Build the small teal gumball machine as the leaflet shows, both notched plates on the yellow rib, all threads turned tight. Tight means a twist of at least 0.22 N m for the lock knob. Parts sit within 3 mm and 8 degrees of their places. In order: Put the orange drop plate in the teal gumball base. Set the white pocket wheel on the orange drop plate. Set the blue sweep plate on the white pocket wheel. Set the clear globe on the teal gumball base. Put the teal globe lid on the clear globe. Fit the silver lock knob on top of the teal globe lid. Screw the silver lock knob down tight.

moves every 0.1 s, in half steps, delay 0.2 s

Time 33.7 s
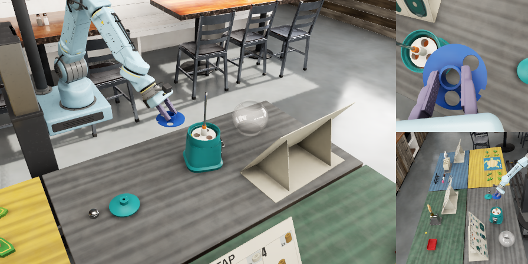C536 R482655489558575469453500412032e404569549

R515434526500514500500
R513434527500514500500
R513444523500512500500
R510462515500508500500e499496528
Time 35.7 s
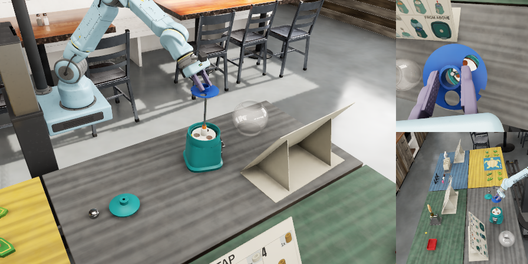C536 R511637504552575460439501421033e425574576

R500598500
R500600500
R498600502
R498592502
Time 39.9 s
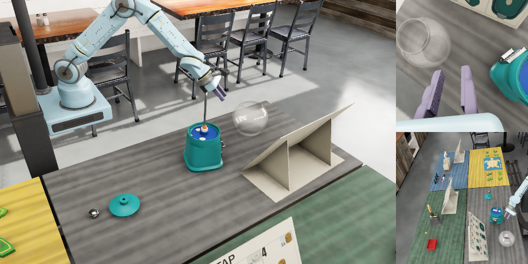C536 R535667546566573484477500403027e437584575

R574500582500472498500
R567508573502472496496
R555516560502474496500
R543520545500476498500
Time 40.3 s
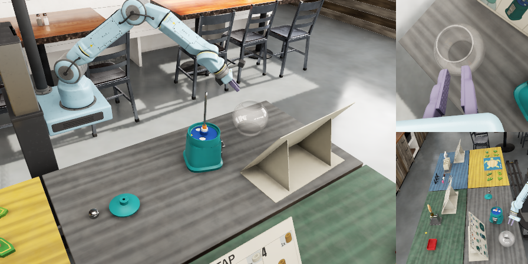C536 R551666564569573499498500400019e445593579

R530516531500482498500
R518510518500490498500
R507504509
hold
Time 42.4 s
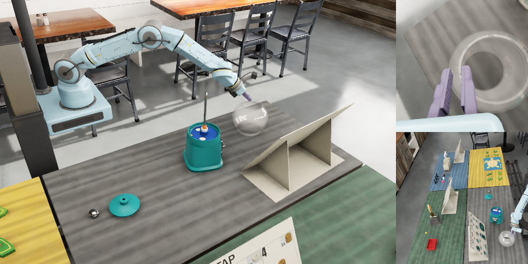C536 R566685577569571512517500401015e458614577

hold
hold
hold
hold
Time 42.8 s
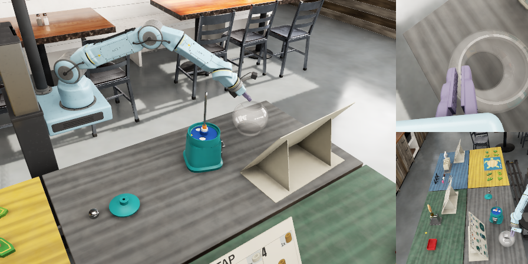C536 R566685577569571512517500401005e458614577

hold
hold
R500500500500500500500
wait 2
R498486496
R493466491500502500500
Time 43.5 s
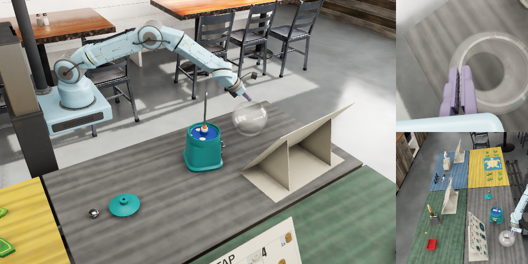C536 R566685577569571512517500401004e458614577

R486436481500506500500
R477414474500508500500
R470402465498510500500
R465400458498510500500
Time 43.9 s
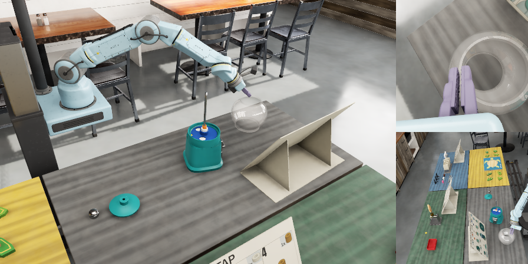C536 R565678575569571511515501401004e456609577

R465402456500510500500
R462404452500510498500
R462406452498510498500
R460404452498510500500
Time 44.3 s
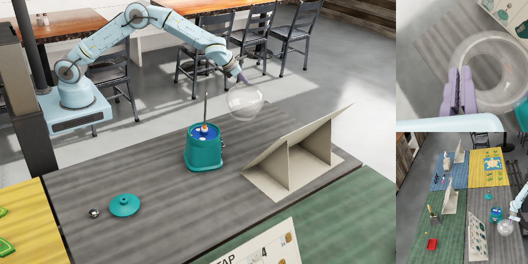C536 R558657566570572506508501400004e447595578

R460402452500510500500e457454493
R462402452500510500500e456458489
R462404452500510500500
R463406454498510500500
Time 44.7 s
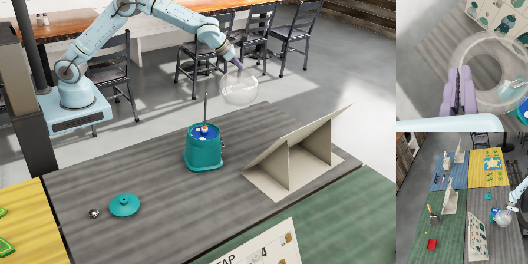C536 R548634555570571500499501400004e437584578

R460408450498510500500
R458414446500510500500
R453426443500510498500
R449438441498510498500
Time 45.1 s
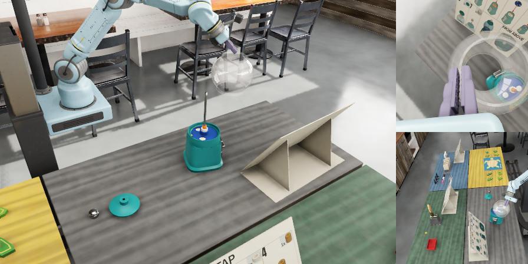C536 R539614544569572494492500400004e429577576

R440452434498510500500
R438466430500510500500
R440480432500510500500
R445490440500508500500
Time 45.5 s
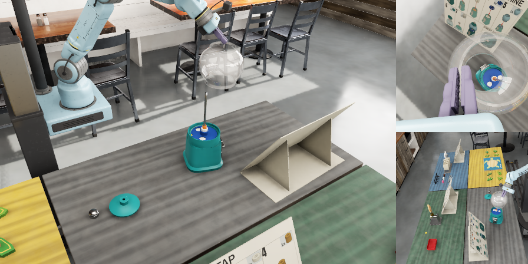C536 R527602531569571489484500401004e421571573

R459496456
R475498473498502500500
R489500487
R498500496
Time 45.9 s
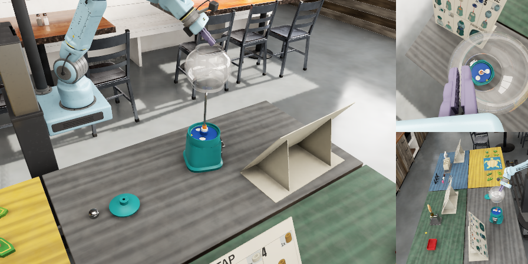C536 R517600519569571486480501402004e414568570

hold
hold
R502512502498502500500e498500496
R502530500
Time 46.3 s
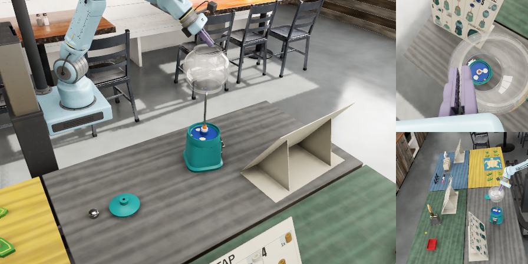C536 R516600518569571486479500402004e413567570

R504558498496504500500
R502580500
R502594502
R500596500
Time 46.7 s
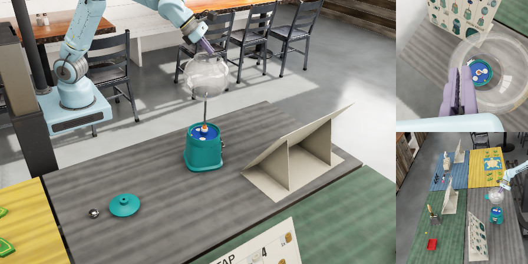C536 R517607518568571483477499403004e413567570

R498598498
R498596500
R498584500
R498570500
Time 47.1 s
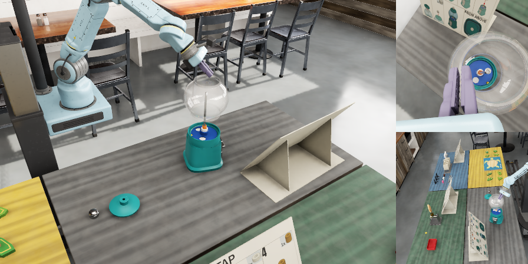C536 R517631518568571483477498403004e416569568

R498550500
R500530500
R498512500
hold
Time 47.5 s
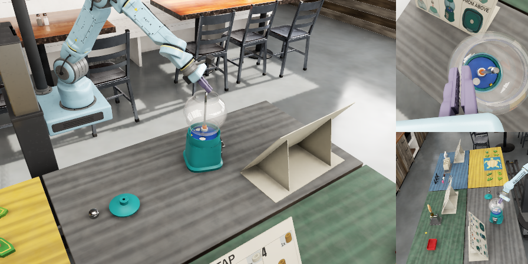C536 R517645518568571483477498403004e419572564

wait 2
R500502500
R500506500498502498500
R500512500496502498500
R500516502496502500500
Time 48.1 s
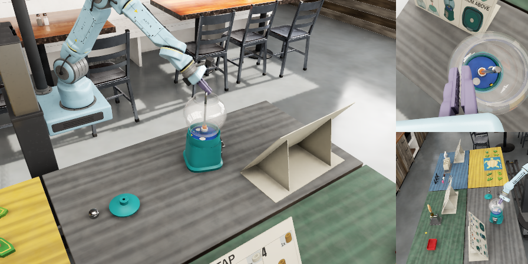C536 R517646518568571483477498403004e419573563

R500516500
R500514500
R500510498
R500506500
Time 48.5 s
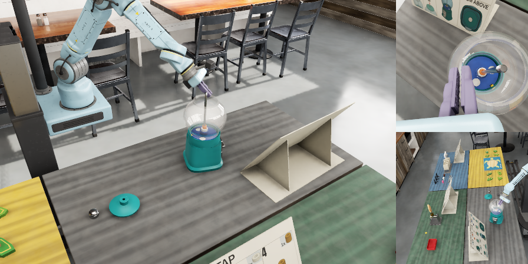C536 R517649518568571480475497403004e420573562

hold
hold
R500502500500500500510
R500502500500500500508
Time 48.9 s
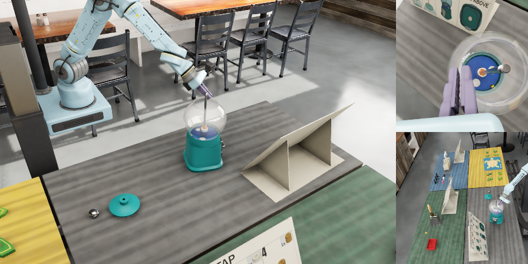C536 R517651518568571480475496403004e421574561

hold
hold
hold
hold
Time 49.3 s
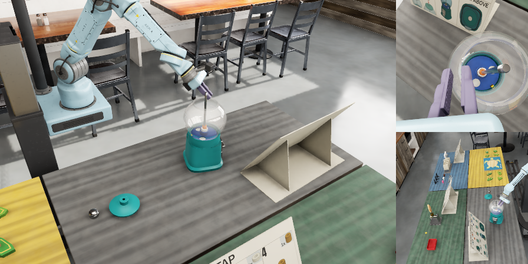C536 R517651518568571480475497403014e421574561

R496498500
R488492497
R471486491500504500500
R454484483500508500503
R442492470502514500500
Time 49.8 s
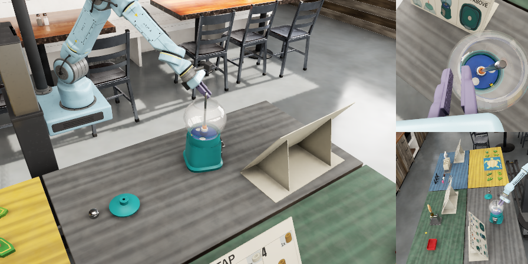C536 R515650518568571480475496403014e420573561

R435506457502518502504
R431524445500522502500
R430538435500526502503
R429560423502530504500
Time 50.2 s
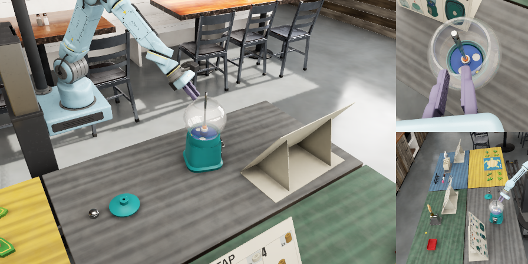C536 R502649511565571473464497407019e412569561

R435550427502530502503
R430544433502528500500e471510439
R430546431502528500503e473514439
R431546427500528500500e478516444
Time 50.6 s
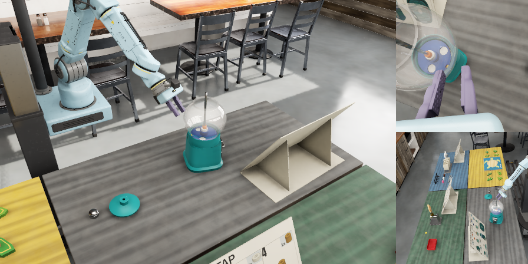C536 R489658497558572462447498415025e407570550

R430546431500528502500e482518448
R430546431502530502500
R430546431502530500505
R432544431502528500500
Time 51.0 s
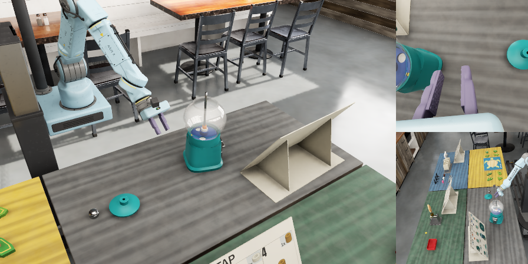C536 R472670480547573450429498430028e401573538

R430546429502528500503
R432546431500528500500
R432546431500528500503
R436550435502528500500
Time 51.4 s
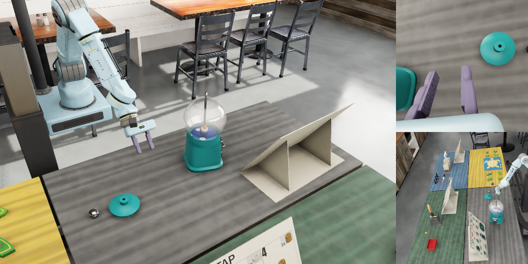C536 R457679465536573442415499447036e398578527

R445554440502528500500
R456552447502526500500
R467544457502520500503
R477530470500514500500
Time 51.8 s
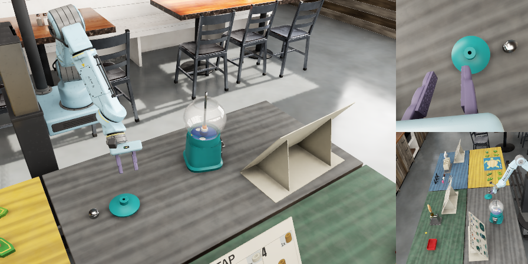C536 R445689453524574437407500464039e397586517

R486520481500510500500
hold
hold
R500500500
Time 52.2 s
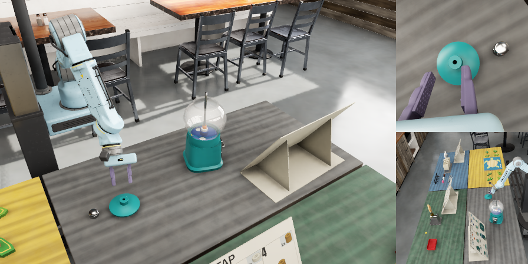C536 R439697445517575435403500476042e398592512

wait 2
R502508496
R503518492
R506532485
R508540481
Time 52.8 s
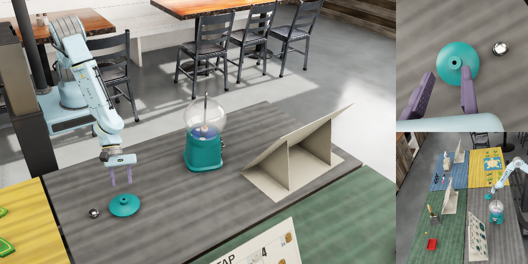C536 R439697445517574435403500476042e398593512

R506544481
R504540485
R507530489
R507522491
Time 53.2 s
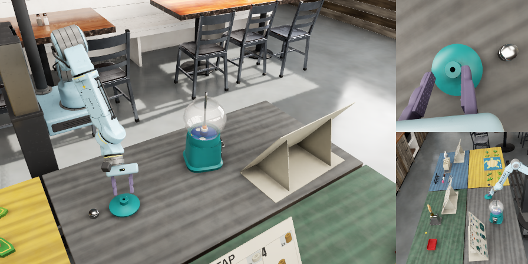C536 R441704442517575435403500476042e400600507

R506514495
R502506498
R502502500
R500502500500500500460
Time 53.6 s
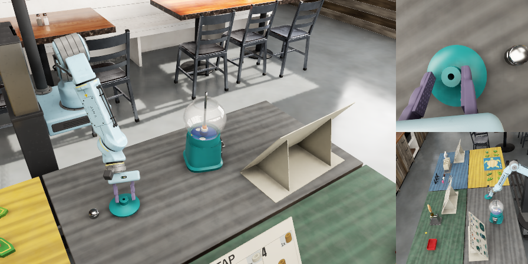C536 R442711440517574435403500476042e401605504

R500500500500500500460
R500500500500500500460
hold
hold
hold
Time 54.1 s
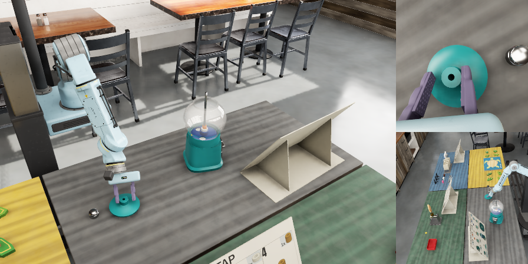C536 R442711439517574435403500476042e401605504

R500500500500500500461
hold
hold
hold
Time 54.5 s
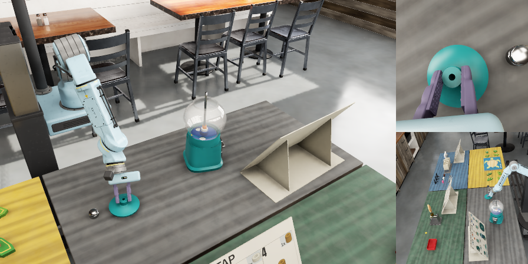C536 R442711439517574435403500476028e401605504

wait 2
R504486504500496500500
R511470509500492500500
R522444520500486500500
R534424530500480500500
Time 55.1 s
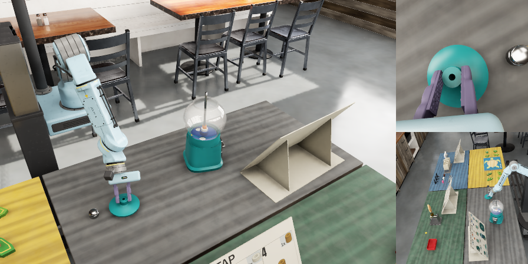C536 R443710440517575436403500474028e401604504

R545414539500478500500
R551416547500478500500
R556416550500476500500
R558416552500476500500
